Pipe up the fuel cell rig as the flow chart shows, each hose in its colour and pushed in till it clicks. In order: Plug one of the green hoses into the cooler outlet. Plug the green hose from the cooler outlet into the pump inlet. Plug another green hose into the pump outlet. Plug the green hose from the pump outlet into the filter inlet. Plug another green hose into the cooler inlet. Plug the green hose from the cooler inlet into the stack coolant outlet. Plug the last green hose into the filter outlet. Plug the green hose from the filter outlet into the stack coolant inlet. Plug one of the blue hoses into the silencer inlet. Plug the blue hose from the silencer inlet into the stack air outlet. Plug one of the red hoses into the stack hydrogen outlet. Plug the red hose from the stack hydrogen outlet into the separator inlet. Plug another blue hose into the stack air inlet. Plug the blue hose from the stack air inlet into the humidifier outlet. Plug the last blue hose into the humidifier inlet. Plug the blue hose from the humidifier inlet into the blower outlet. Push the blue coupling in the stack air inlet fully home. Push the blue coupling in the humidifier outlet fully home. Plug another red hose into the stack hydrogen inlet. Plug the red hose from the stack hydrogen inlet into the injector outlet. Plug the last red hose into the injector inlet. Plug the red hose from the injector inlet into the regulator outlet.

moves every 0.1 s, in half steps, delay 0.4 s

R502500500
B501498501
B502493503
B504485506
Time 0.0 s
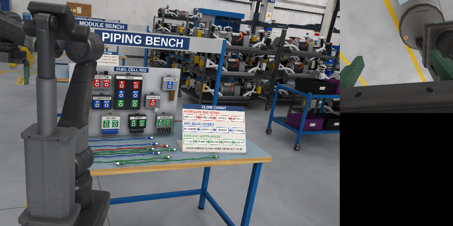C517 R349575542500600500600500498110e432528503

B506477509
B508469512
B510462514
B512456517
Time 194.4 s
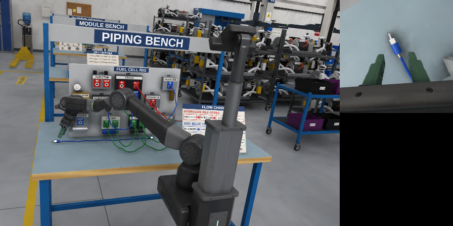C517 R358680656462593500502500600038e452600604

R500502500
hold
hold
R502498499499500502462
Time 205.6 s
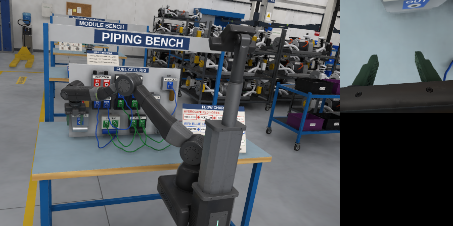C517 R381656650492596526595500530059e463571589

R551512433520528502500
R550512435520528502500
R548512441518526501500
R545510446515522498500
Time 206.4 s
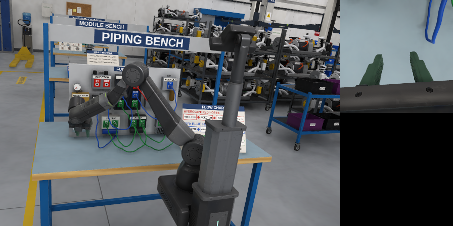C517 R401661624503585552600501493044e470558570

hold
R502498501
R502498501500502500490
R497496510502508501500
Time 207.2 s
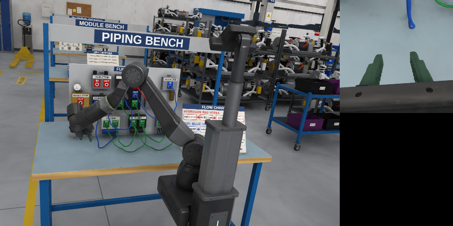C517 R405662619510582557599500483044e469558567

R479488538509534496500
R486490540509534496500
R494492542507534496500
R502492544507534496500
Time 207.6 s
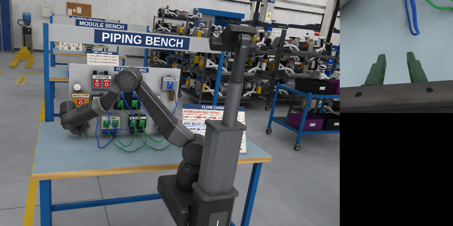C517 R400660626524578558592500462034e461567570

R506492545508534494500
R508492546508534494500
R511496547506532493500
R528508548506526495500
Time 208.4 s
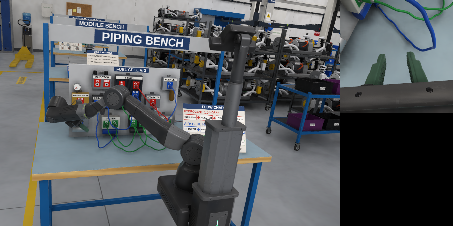C517 R401659645555570546564500423034e449591584

R507502504
hold
hold
R522520511
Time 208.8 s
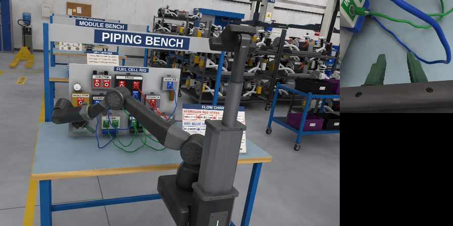C517 R407663652559568542558500419034e450592589

R541544524
R558562538
R561566541502500501500
R560564538
R553556534
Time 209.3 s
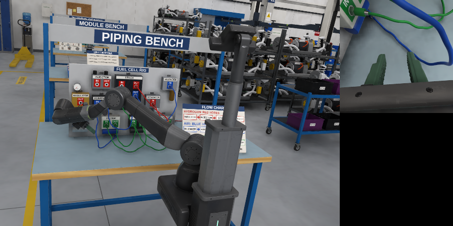C517 R409666653559568543558500419034e451591591

R540542526
R529528517
R518514509
R511506505
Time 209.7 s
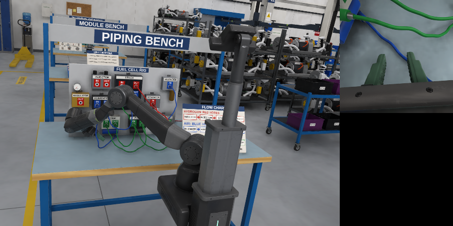C517 R421680662560568543558500419034e453591597

R504502501
R502500499
R502498499500500500466
hold
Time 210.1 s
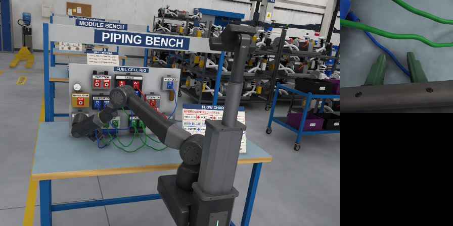C517 R427686666559568543558500419034e454592600

hold
hold
hold
hold
hold
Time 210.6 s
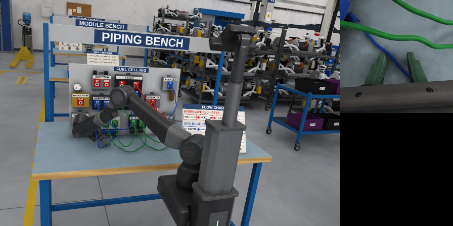C517 R427686666560568543558500419034e454592600

hold
hold
hold
hold
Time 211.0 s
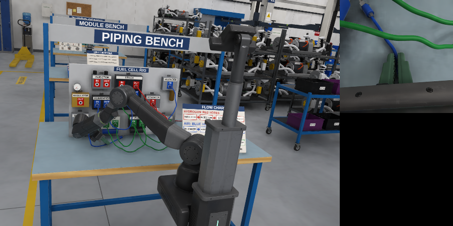C517 R427686666560568543558500419005e454592600

hold
hold
R485496485499498502500
R469492472499494502500
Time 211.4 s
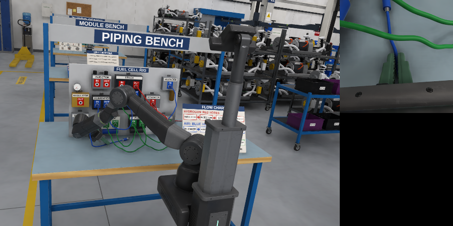C517 R427686666560568543558500419005e454592600

R455490462500492500500
R452488459500492500500
R446488455500490500500
R443488452500488500500
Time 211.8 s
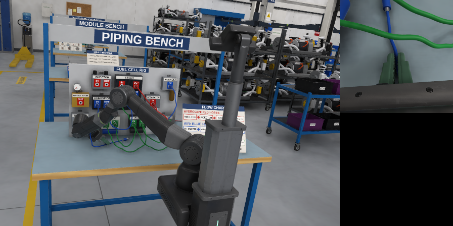C517 R425686664559568543559500419005e453592598

R448488450500478500500
R456490450500468500500
R470492452500464500500
R479494457502462501500
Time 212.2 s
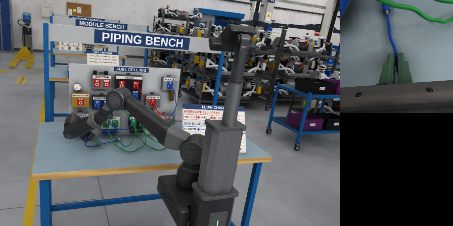C517 R413684655556568547565500424005e449595590

R481494459502462501500
R481494459504462501500
R479496457506460500500
R480496453508460500500
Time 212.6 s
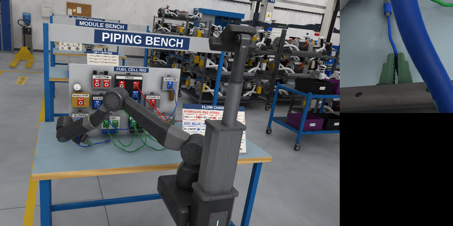C517 R405682645544569558580499440005e449589582

R487496452513462499500
R492496454519464499500
R499498454523464500500
R501500452525466501500
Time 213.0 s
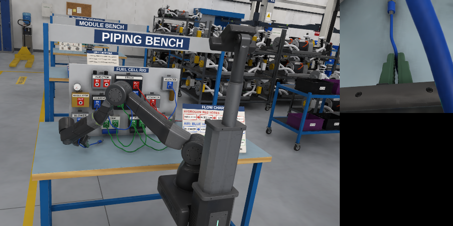C517 R400682638524573564594498467005e454580577

R505500454527468501500
R506502452531468501500
R504504457523464500500
R507502477502462501500
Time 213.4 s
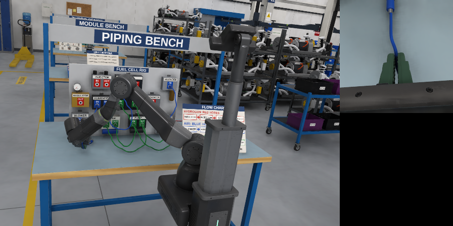C517 R399681633502577564600500497005e459570574

R509502484498462501500
R506502479498460501500
R506506481499462502500
R507508483500464500500
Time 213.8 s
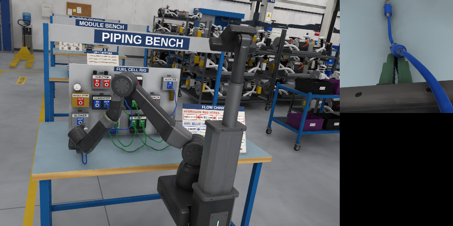C517 R398682623483568572597499523005e461568571

R506510487498466499500
R505508491498470499500
R506506493500478500500
R506504495499484502500
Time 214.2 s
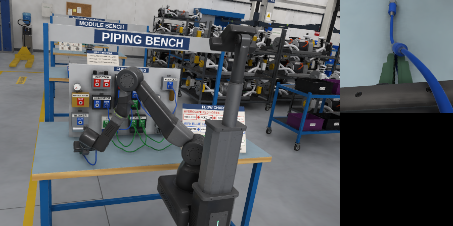C517 R400683619464568564587500549004e465564577

hold
hold
hold
R502498501500500500500
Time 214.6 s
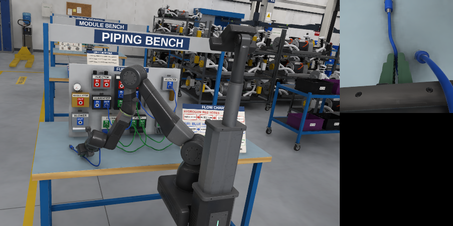C517 R400685617453568556576500565004e468563583

hold
hold
hold
R493494502492506498500
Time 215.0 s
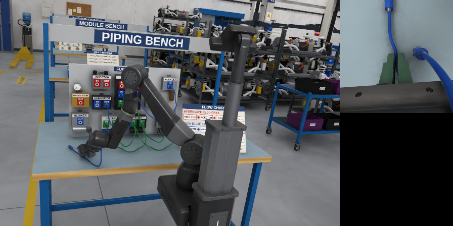C517 R401685617451568554575500566004e468563584

R486488506483514495500
R479484508477518493500
R476482510476518495500
R476484510476518497500
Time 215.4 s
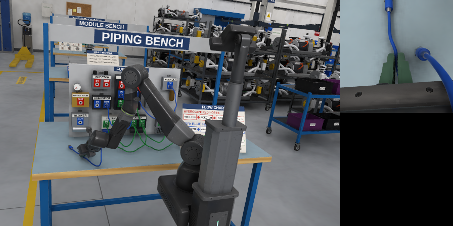C517 R401685617452569554575501566004e468563583

R479484508476518497500
R479484508475518499500
R477484508471518500500
R472484509467518505500
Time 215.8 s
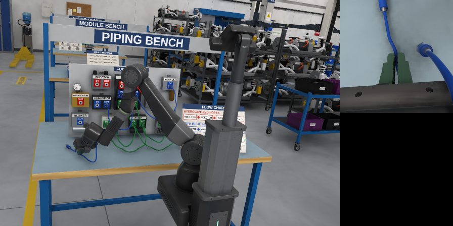C517 R395682619461579547583508556005e468561579

R472484504467516513500
R472484504470514518500
R471482506472512523500
R471484506472510525500
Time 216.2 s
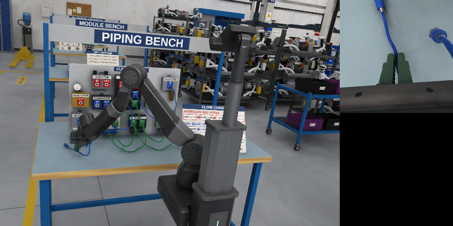C517 R390679621466587534589518542005e468561577

R471484506473508528500
R471484506475506528500
R471484506475506530500
R472486504476504533500
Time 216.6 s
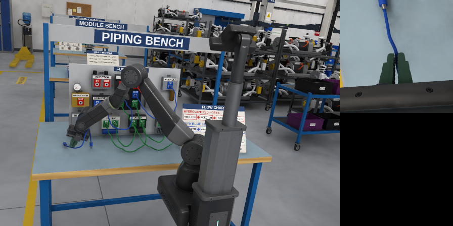C517 R383676622456588519588539527005e469561580

R476490503482504534500
R479492500486502535500
R484494497488500534500
R487496496490500535500
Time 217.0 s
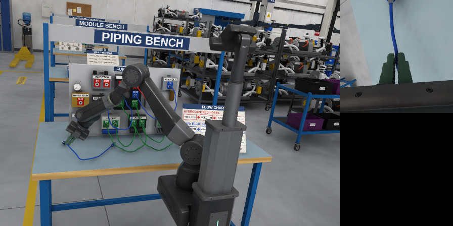C517 R376673624438579506578560514005e470562586

R487498496490498535500
R486496498492498535500
R488494499495498532500
R492496498497500526500
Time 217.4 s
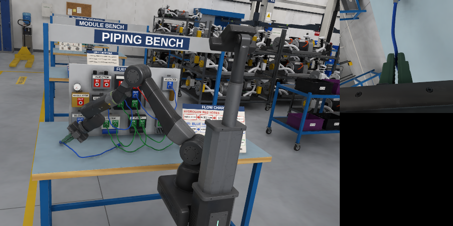C517 R371672624421561500561579506004e471564595

R499496498497500516500
hold
R502498499
hold
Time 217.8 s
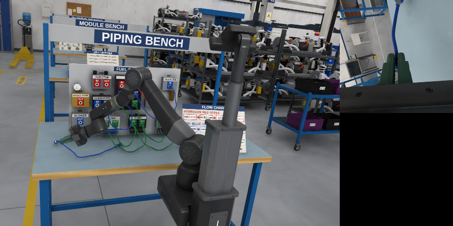C517 R368672624409542497542591502004e470570604

hold
hold
R505498497503492490500
R507498498503486482500
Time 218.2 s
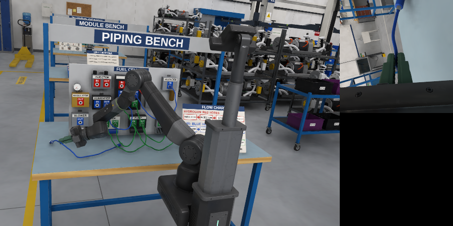C517 R368672624407537497537593501004e470571605

R508494500507482475500
R510496501510480472500
R510496501513480470500
R508498500515480471500
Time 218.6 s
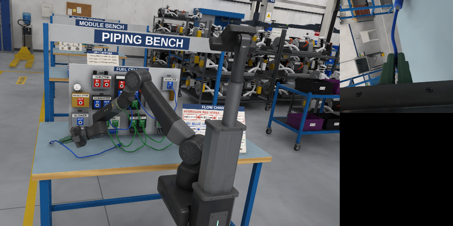C517 R368672624409541494541591504004e471569603

R508496502516480473500
R510498501518478474500
R512500501522478475500
R511500499523476478500
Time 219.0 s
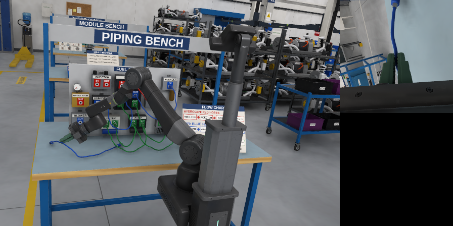C517 R370672624421559485557580517004e470567598

R511504499522476481500
R514508502523476484500
R514510502523474486500
R514510502524474488500
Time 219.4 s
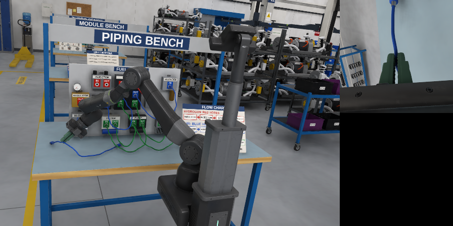C517 R371672625436575483566565538004e468567594

R514512502526474489500
R515512500528474491500
R513510500527472493500
R514510502526472495500
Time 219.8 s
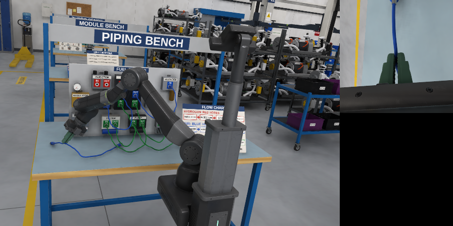C517 R373674625449585485564549559004e466568592

R514510502526474497500
R512510501525474499500
R512510501525472501500
R513514500523470500500
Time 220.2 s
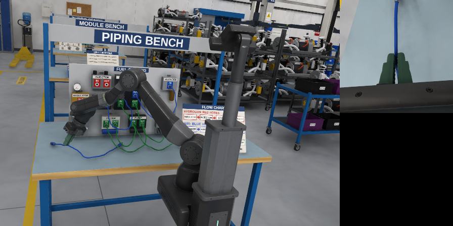C517 R376677626456590493552532579004e465568589

R513516500520468502500
R511518499518468503500
R511518499515470504500
R509514498513476504500
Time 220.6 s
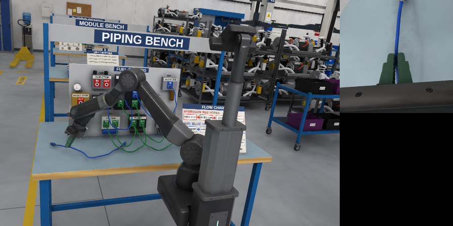C517 R378679626457590501535516593004e465568588

R507510498509482505500
R507506498505486504500
R504504499
hold
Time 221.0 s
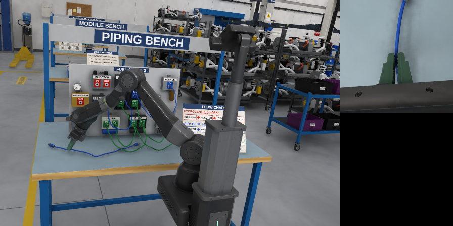C517 R380684626455589502512504599004e465568588

R502498499500500500500
hold
hold
hold
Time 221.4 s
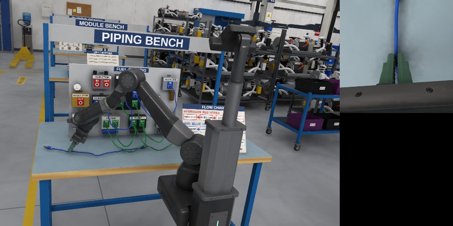C517 R381685626453588502504500600004e465568589

hold
hold
hold
hold
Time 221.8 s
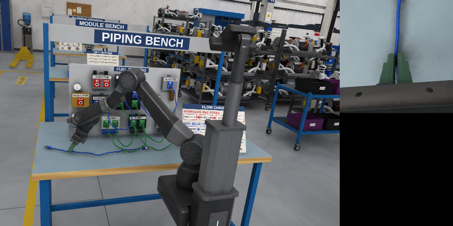C517 R381685626453588502504500600004e465568589

R501498498502500501520
hold
R502498499
hold
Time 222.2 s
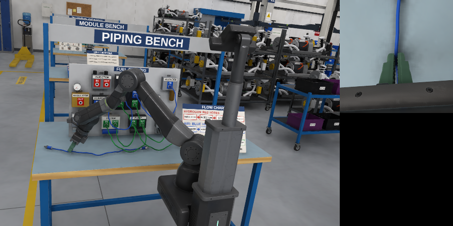C517 R381685626453588502504500600004e465568589

hold
hold
hold
hold
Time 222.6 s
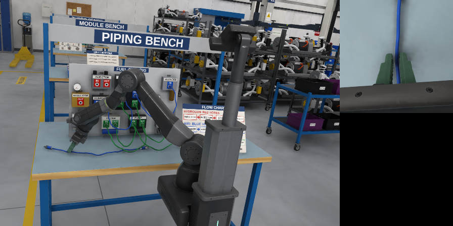C517 R381685626453588502504500600024e465568588

hold
hold
hold
hold
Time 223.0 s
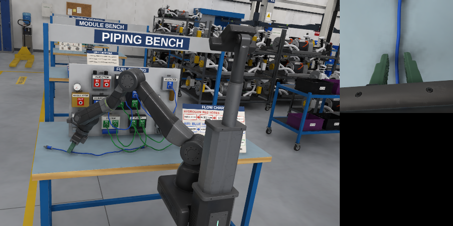C517 R381685626453588502504500600024e465568588

hold
hold
hold
hold
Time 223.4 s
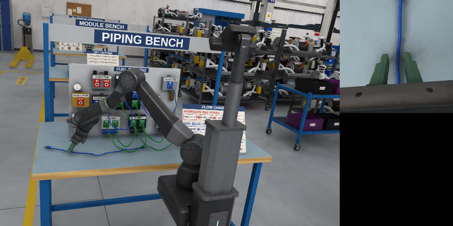C517 R381685626453588502504500600024e465568588

hold
hold
hold
hold
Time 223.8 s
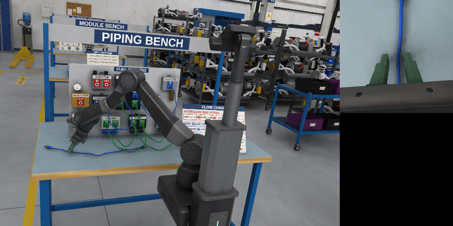C517 R381685626453588502504500600024e465568588

R506468500498502499509
R504440499499506498500
R468438503499516496500
R422458504498524491500
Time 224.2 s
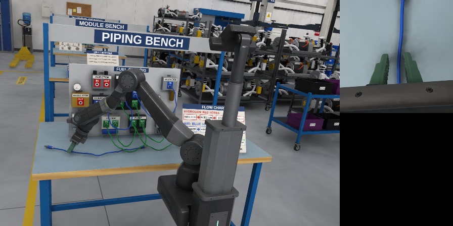C517 R381685626453588502504500600024e465568588

R400470506498528491500
R408470507498526491500
R436482504499520496500
R462498503501512498500
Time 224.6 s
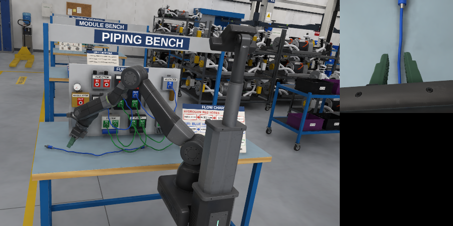C517 R376675627456590505512501599033e464568586

R483504501500506500500
hold
hold
hold
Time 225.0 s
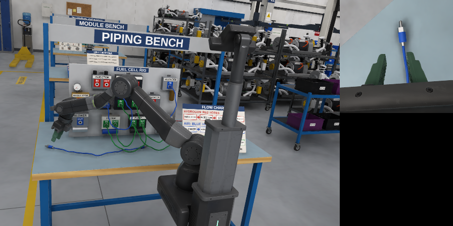C517 R359671628462592511529500596033e456579584

R497520512500506500500
R491540524500512500500
R486554527500512500500
R484550520502508501500
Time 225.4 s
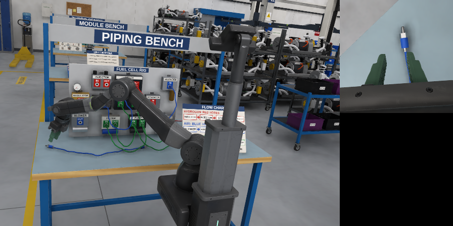C517 R357672628463592511530501595033e455579584

R486538511
R490524505
R495514503
R499510502
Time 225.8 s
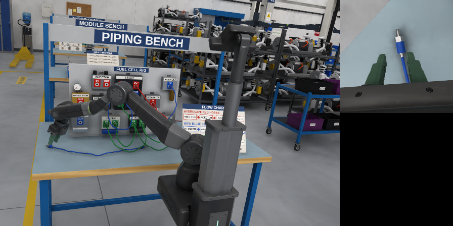C517 R355681633464592514537500593033e451589587

hold
hold
R502498499500500500467
hold
